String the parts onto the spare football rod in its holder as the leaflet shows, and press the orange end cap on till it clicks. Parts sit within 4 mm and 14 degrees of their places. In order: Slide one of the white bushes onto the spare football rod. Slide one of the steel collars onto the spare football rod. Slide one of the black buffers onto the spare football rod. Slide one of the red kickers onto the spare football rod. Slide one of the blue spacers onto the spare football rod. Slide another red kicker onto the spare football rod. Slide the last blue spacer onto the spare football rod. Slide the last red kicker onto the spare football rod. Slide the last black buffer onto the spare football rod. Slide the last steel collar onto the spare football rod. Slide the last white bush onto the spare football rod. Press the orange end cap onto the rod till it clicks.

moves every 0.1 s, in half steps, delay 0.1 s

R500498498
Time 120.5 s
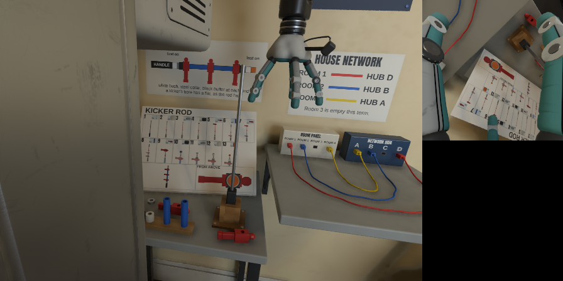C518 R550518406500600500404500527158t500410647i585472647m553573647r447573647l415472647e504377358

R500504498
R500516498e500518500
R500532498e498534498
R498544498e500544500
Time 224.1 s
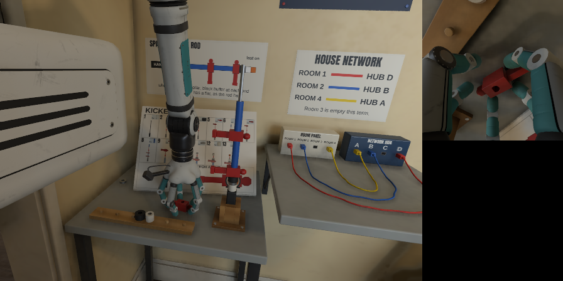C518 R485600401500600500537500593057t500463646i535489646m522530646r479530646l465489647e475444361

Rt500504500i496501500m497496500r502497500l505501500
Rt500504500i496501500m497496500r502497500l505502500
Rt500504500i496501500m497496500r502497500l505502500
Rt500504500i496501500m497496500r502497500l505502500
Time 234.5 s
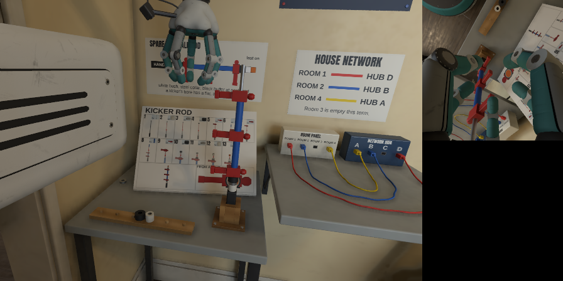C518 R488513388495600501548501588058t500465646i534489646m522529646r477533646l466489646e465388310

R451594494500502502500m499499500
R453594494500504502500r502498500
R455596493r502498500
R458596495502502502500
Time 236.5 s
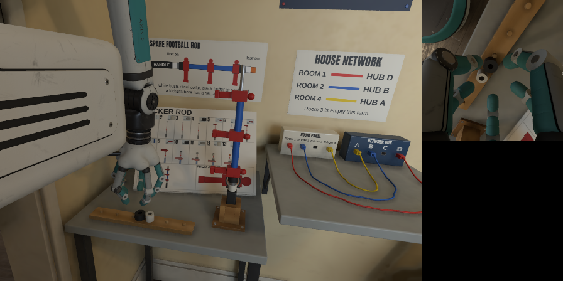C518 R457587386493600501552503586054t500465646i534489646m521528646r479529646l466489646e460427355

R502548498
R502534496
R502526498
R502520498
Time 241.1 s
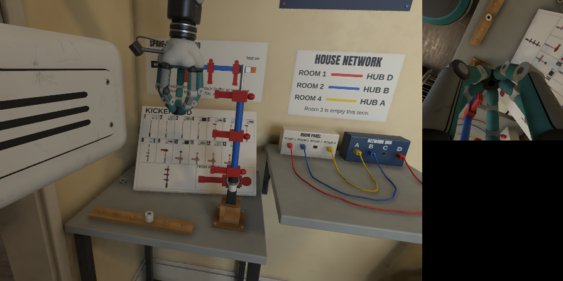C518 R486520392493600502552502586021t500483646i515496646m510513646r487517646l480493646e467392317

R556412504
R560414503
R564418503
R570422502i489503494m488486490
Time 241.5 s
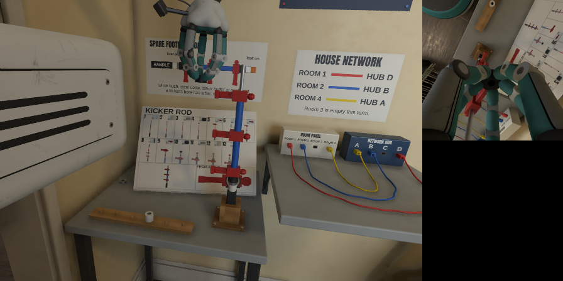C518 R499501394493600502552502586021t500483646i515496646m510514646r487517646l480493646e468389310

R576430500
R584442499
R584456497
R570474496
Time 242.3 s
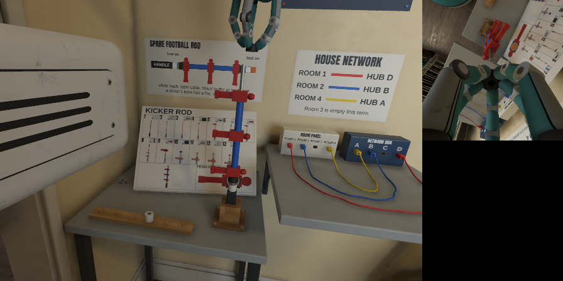C518 R524487394493600501551503586021t500482646i515495646m510514646r487517646l480493646e476391312

R500498498
R498500498
R490508495502500498500
R481518493502500496500
R479524492
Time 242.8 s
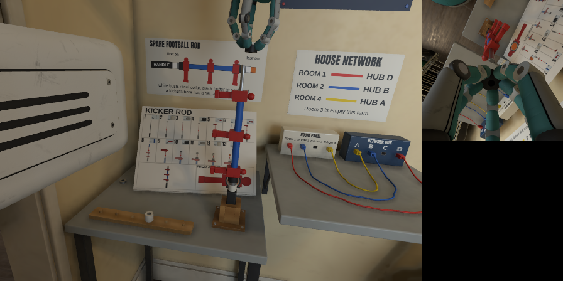C518 R523488393494600502552501586022t500483646i515495646m510514647r487518646l479493646e475391311

R484528495
R492524497
R500516496
R502510496
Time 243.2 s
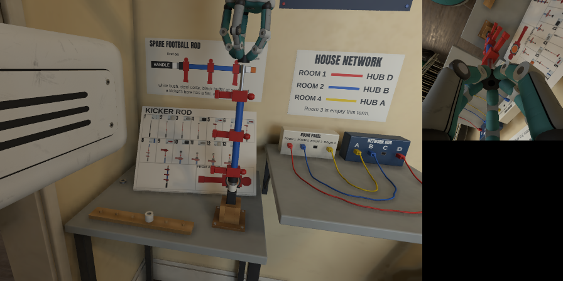C518 R520494393495600502552501586022t500483646i515495646m510514647r487518646l479493646e475391311

R500508496
R500504498m490489492r506491495
hold
hold
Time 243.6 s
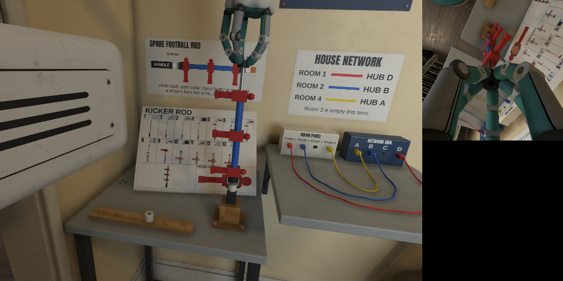C518 R520496393495600502552501586021t500483646i515495646m510514647r487518646l479493646e475391312

hold
R500516496
R500534496
R500546498
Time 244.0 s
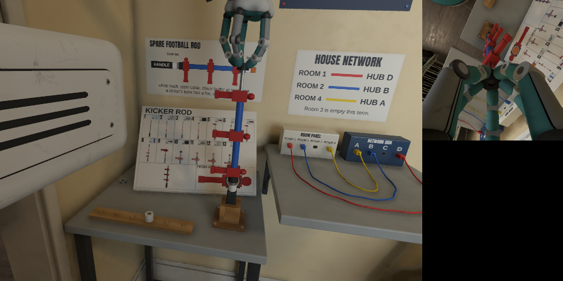C518 R520499393495600502552501586021t500483646i515495646m510514647r487518646l479493646e476392313

R500548498
R500536498
R500520498502500498500
R500508496
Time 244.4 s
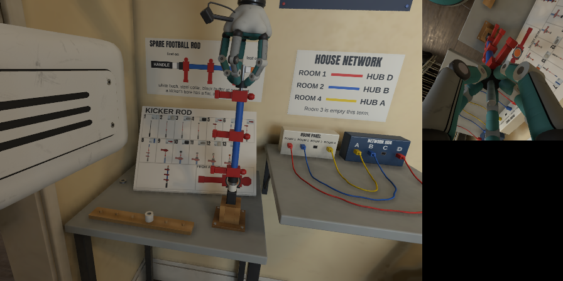C518 R520508393495600502552501586021t500482646i515495646m510514647r487518646l479493646e477394316

hold
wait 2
R502496498t500504498i497501498m495494496r503495497l506502497
R500494498t500501500i499500500m500499500r500499500l501500500
R500494498t500499500i501500500m500501500r500501500l499500500
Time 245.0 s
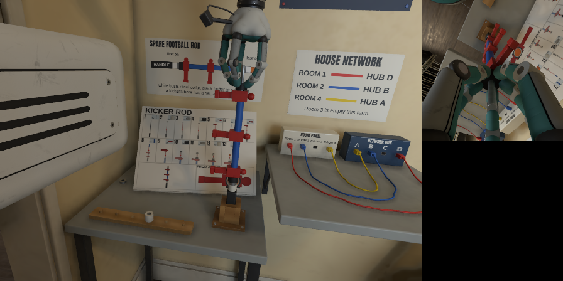C518 R520508393496600503552500586022t500482646i516495646m511514647r487518646l479493647e477393316

R500490498m500501500r499501500l499500500
R500474498t500499499i501500499m500501499
R500456498i501499500r499501500l499500500
R500434496t500494500i505498500m503504500r497504500l495499500
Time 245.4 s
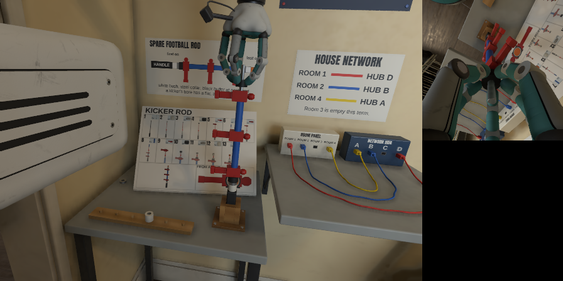C518 R520504393496600503552500586026t500481646i517495646m512515647r486519647l478492647e476392314

R498420498t500493500i508497500m506508499r497505499l493498499
R484434503m504506500r497504500l495499500
R467460509i505498501r499502500l498499500
R439490517500496500500r500499500l501500500
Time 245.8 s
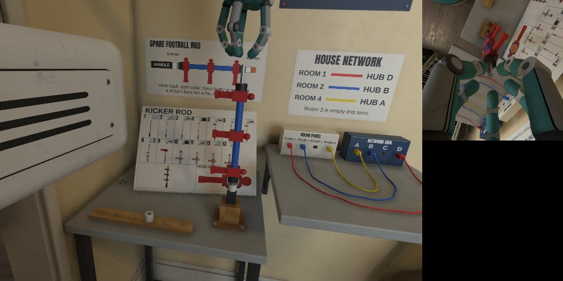C518 R517489394496600503552500586038t500474646i524492646m516521646r483523646l472491646e472389309

R418514523500490500500r501498500l502501500
R416540523500480498500l502501500
R423560520500472496500
R433570517500466496500
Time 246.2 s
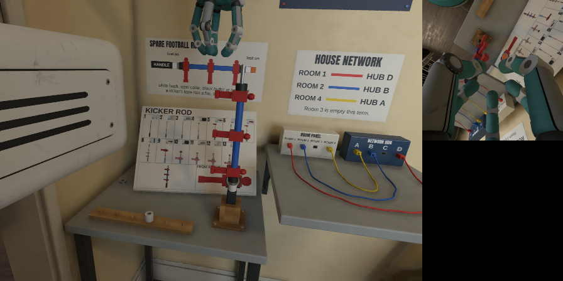C518 R500495399497600502542500591038t500473646i525492647m516522646r484522646l474492647e467390313

R441574517502464496500
R445576514502464496500
R445576514500464496500
R445580514500464496500
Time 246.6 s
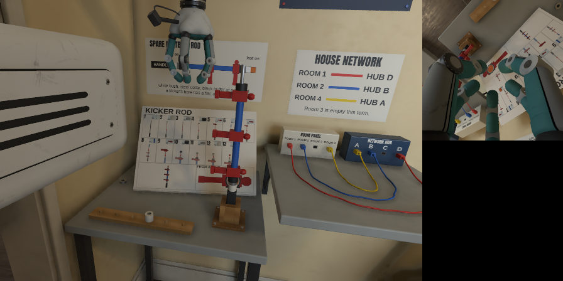C518 R487512403500600501515499599037t500473646i525492647m516522646r484522646l474492647e465394321

R445584514500464496500
R445584514500466496500
R445584514500466496500
R445586514500466496500
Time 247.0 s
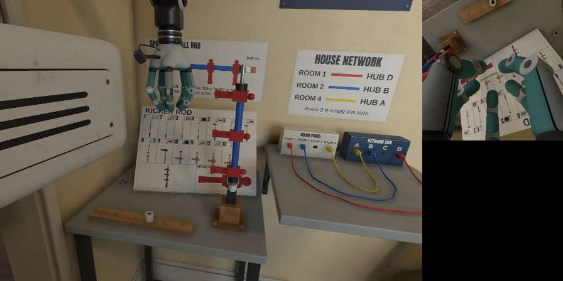C518 R474532407504600500488500599037t500473646i525492647m516522646r484522646l474492647e461401333

R447586514498468498500
R447586514498468498500
R447586514498468496500
R447586514500468496500
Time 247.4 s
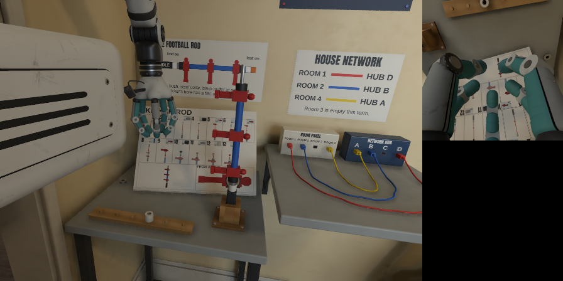C518 R462552411507600499463503593037t500473646i525492647m516522646r484522646l474492647e455413346

R447586514500468498500
R449586514498468498500
R447586514498470496500
R447586514498470496500
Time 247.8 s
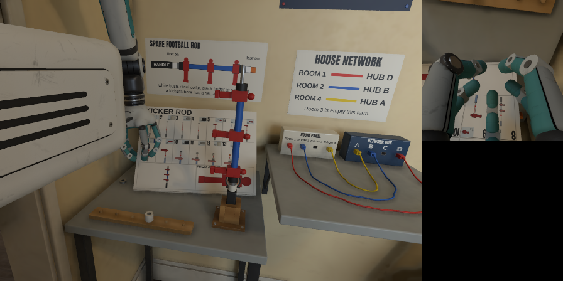C518 R450572415510600499441507581037t500473646i525492647m516522646r484522646l474492647e447429356

R449584514498470498500
R461570513498476498500
R473556510498484498500
R487544509500490500500
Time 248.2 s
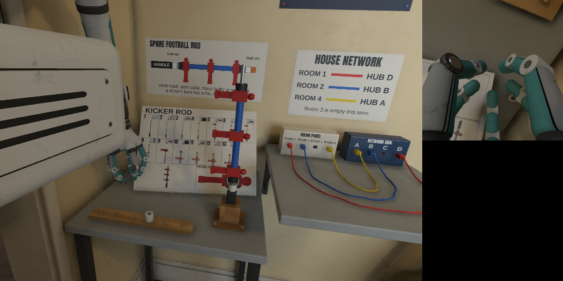C518 R439589418512599498427510567037t500473646i525492647m516522646r484522646l474492647e441444362

R497540508
R505532508
R510526505
R516512503
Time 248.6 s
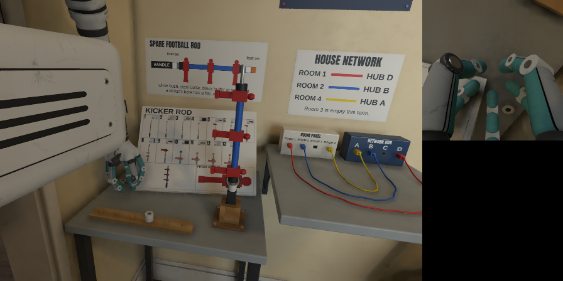C518 R439598421512599498425511565037t500473646i525492647m516522646r484522646l474492647e441452364

R522504498
R524498500
R526498498
R526496498
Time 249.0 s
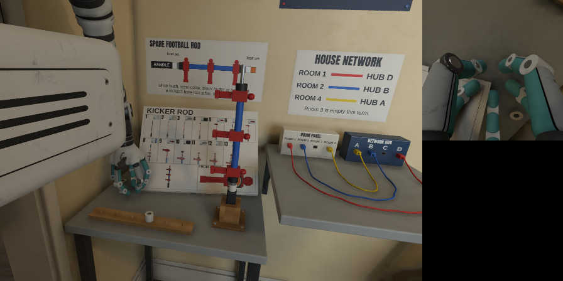C518 R443599421512599499425510565037t500473646i525492647m516522646r485522646l474492647e444453365

R524496498
R522498498
R518496499
R502492494
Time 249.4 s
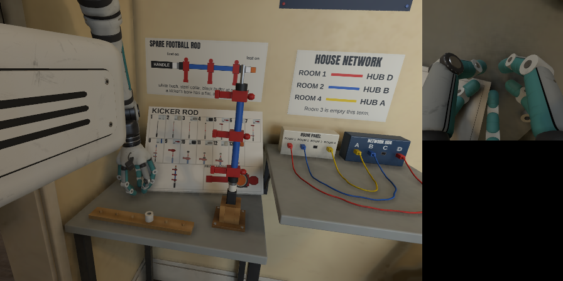C518 R448599421512599499425510565037t500473646i525492647m516522646r485522646l474492647e447452365

R485488491
R485490493
R496496496
hold
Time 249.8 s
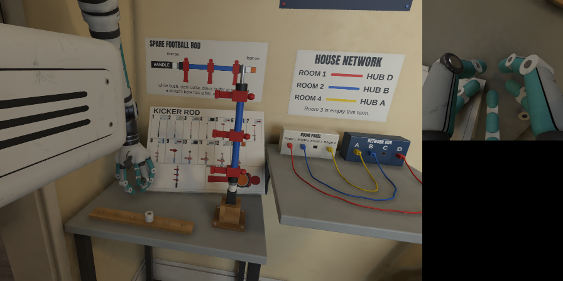C518 R446598420512599499425510565037t500473646i525492647m516522646r484522646l474492647e445450364

hold
R502476498t500501500i498501500m499499500r501499500l502500500
R500456498500502500500t500504500i495502500m497496500r503496500l505501500
R494452504502510502500i495502500
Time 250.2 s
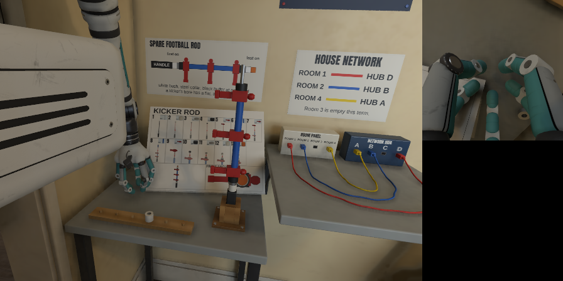C518 R446595420512599499425510565037t500474646i525492647m516521646r484521646l475492647e445447363

R489460509502518506500t500504500i495502499m497496500r503496500l505502500
R483468517503526508500t500501500i498501499m499499499r501499499l502501499
R482476522503534508500t500504498i493502497m496495497r504495497l506502497
R480484522503536508500t500501500i499500500m499499500r501499500l501501500
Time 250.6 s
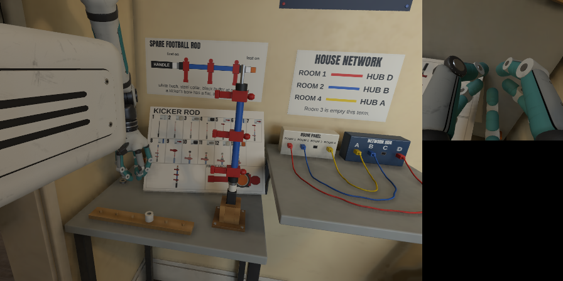C518 R443587423508600499436506577028t500478646i520494646m513517646r487517646l480493646e445443362

R478486524503536508500i499500500m500499500l501500500
R474490526503534508500t500503499i496501498m497496498r503497498l505502498
R470494530503534510500t500508496i489504494m493491494r507491494l512504494
R467496535503536510500t500499501i502500501m501502501r499501501l498500501
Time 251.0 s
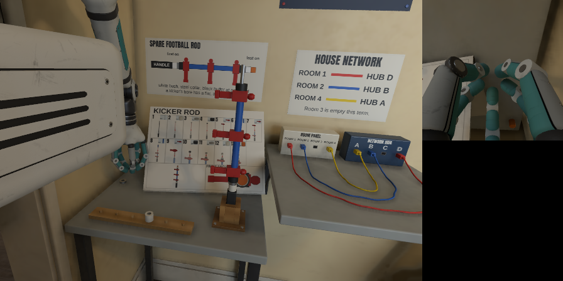C518 R437585429502600499459501591021t500481645i516495645m510514645r489515645l483495645e444446363

R463494539501534508500t500500501i499500500m500500501r500499500l501500500
R468496531500526506500t500502499i496501498m498497498r502496498l503501498
R478496522500516506500t500499500i503499501m502502501r499502501l498499501
R491496511500508504500t500498502i506498503m503503503r497504503l495498503
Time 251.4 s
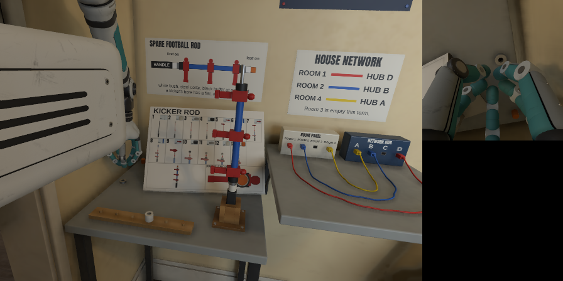C518 R430584437497600500481500598013t500484644i512496643m508511643r492511643l488496643e442451364

Rt500496503m504505504l493498504
Ri504499502r498503502
hold
Rt500499500i502500500m501502500r499501500l498499500
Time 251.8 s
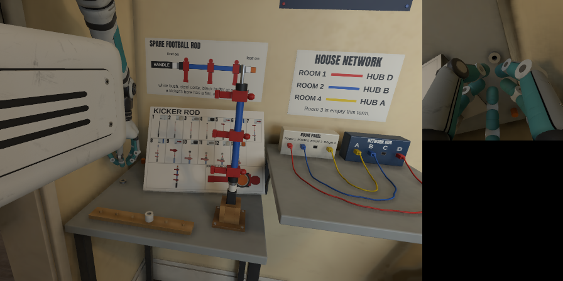C518 R429584438495600500483499599024t500480647i519494646m512516647r488516647l481494647e442451364

Rt500495500i505498500m503504500r497504500l495498500
Rt500492500i508497500m505507500r495507500l492497500
Rt500492500i508497500m505507500r495507500l492497500
Rl494498500
hold
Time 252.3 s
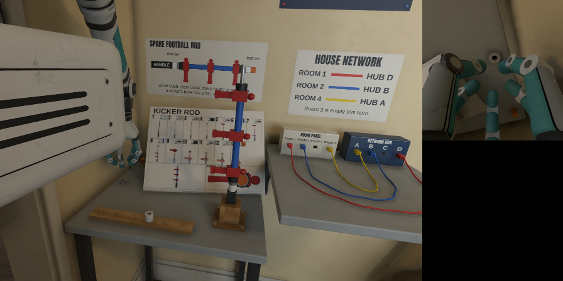C518 R429584438495600500483499599040t500471647i527491646m517523647r484523646l473491646e442451364

hold
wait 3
R500500496
R502514494500502500500
R504530494
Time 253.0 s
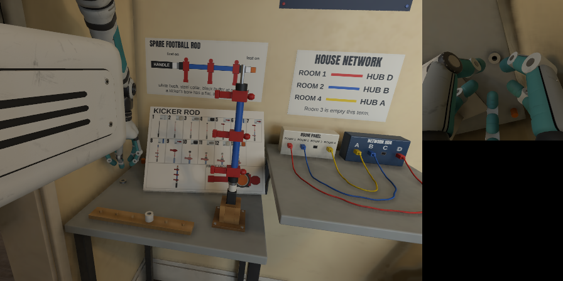C518 R429585438495600500484499599042t500471647i528491646m517524647r483524646l472491646e442452364

R504542496
R502548498500500500500
R498546498
R498542498
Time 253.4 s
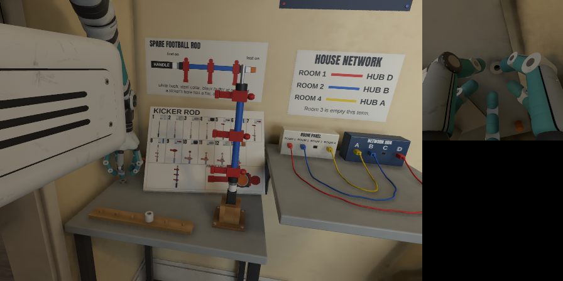C518 R429596438496600499484500599042t500471647i528491646m517524647r483524646l472491646e442461366

R500532498
R500524496
R500510498
hold
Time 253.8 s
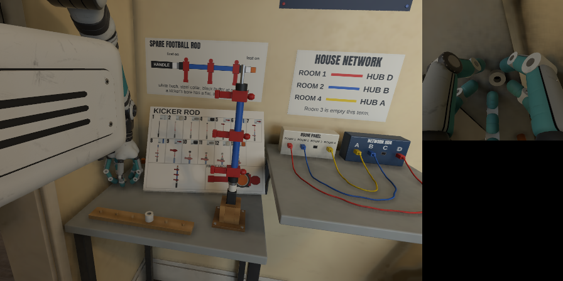C518 R429602438496600499484500599042t500471647i528491646m517524647r483523646l472491646e442467366

hold
R500498498t500504499i497501500m498497500r502498500l502501500
R498498500t500506499i496502500m497496500r503497500l504502500
R496500500t500506500r503496500
R496498500t500504500i496502500m497496500r503496500l504501500
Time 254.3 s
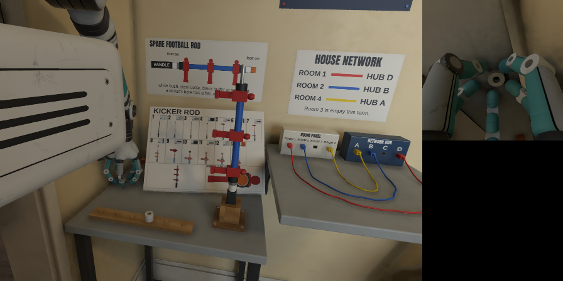C518 R428602438496600500484500599034t500476646i525492646m515521647r485521646l475492646e442467366

R496498498t500504500i495501500m497496500r502496500l503501500
R496498498500500500500t500505500m497496500r503496500l504501500
R498498498i495501500m497496500r503496500
Rt500504500i495502500m497496500l504501501
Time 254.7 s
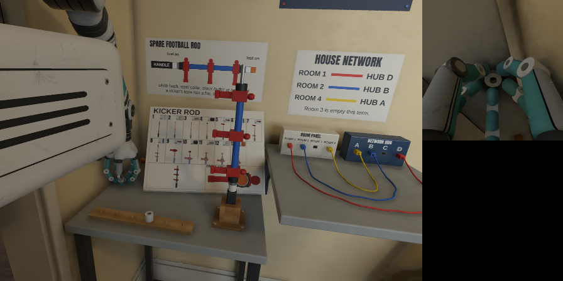C518 R427602438496600499484500599024t500481647i520493647m512517647r488517646l479493646e441468366

Rt500505500i495502500m497496500r503496500l504501501
Rt500505500i495502500m497495500r503496500l504501500
R500500498t500499500i497501500m499499500r501500500l505502500
Rt500499499i500500499r500500499l505502499
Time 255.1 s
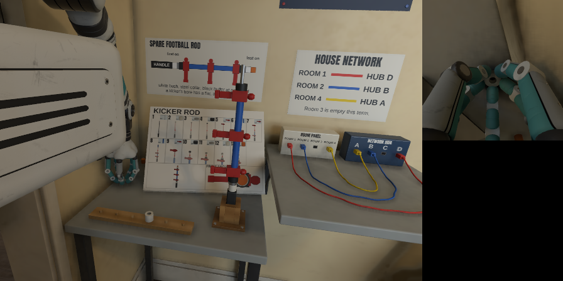C518 R427602438496600499484500599019t500483648i517494648m510514648r489515647l482494647e441468366

Rt500506497i493502496m495493496r505494496l506502497
Rt500515493i482506489m488484489r511485490l516505490
Rt500521489i473509482m483476481r517478483l524508483
Rt500521487i472509481m482475479r517477481l527509481
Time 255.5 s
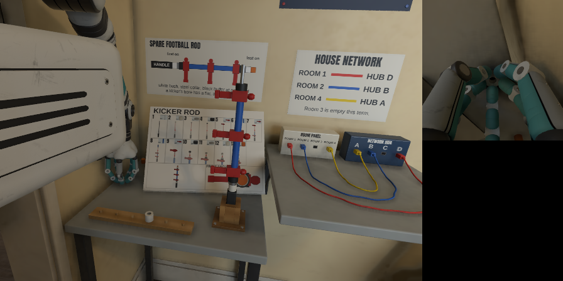C518 R427601439496600500484500599009t500488645i512495645m507510645r491510645l487496645e441467366

Rt500516490i478508485m486481484r514482485l521506486
R502502496i477508484m486481483r515481484l522507485
R504486496t500516490i476508483m485480482r516480483l523508484
R508466493
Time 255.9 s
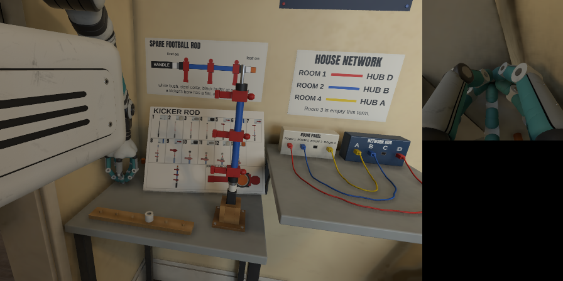C518 R427599438496600499484500599008t500489645i512495645m507509645r491510645l487495645e441466366

R511448491
R517442483
R528430472
R539416463
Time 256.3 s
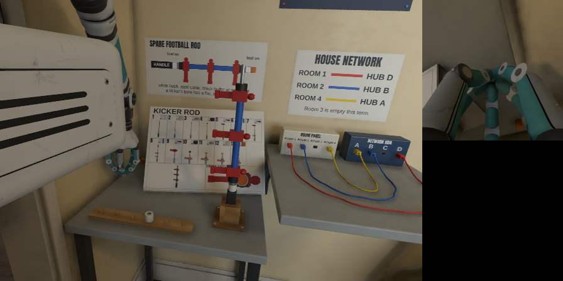C518 R431588435496600500484500599008t500489645i512495646m507510645r491510645l487495645e443451364

R545410456
R547410454
R549410458
R551412460
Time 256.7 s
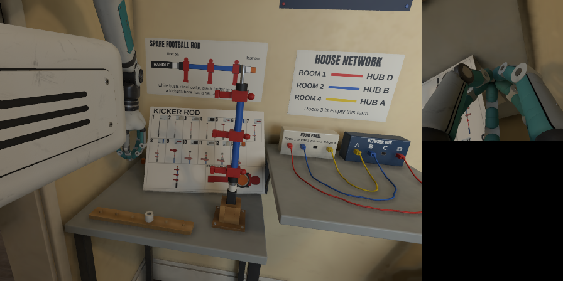C518 R441568426495600500484499599009t500489645i513495646m507510645r491510645l487495645e449429357

R557414461
R561414465
R564416469
R566418469
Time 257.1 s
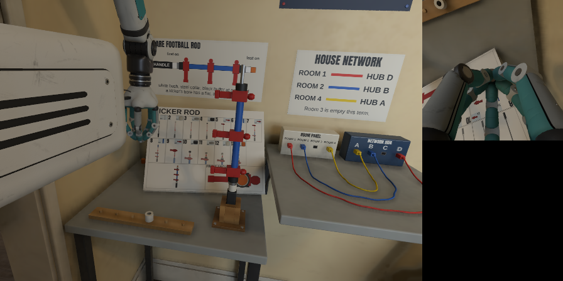C518 R454549418495600500484499599009t500489645i513495646m507510645r491510645l487495645e456414346

R568420471
R570420474
R572420476
R572422476
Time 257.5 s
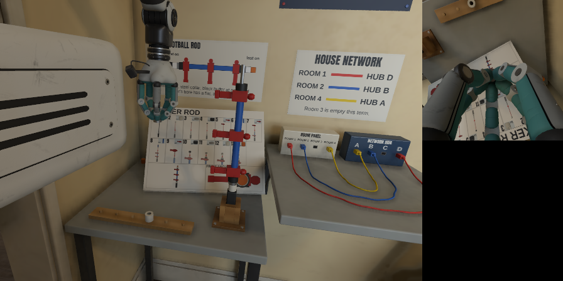C518 R469532412495600500484499599009t500489645i513495646m507510645r491510645l487495645e462403335

R572422476
R574424476
R576424478
R576426478
